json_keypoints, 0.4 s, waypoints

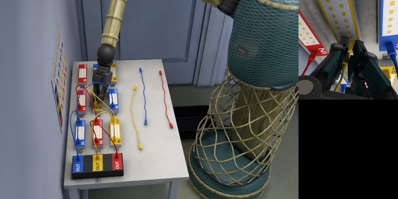R 809 -313 63, 36 20 -91, -50 87 0, 11. Camera 1385 810 1219, -46 -58 -68, -81 59 4
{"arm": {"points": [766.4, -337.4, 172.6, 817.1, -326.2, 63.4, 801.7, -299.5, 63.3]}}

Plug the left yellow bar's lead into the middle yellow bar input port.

{"arm": {"points": [765.6, -338.2, 162.4, 814.7, -321.4, 53.7, 804.6, -304.0, 53.7]}}
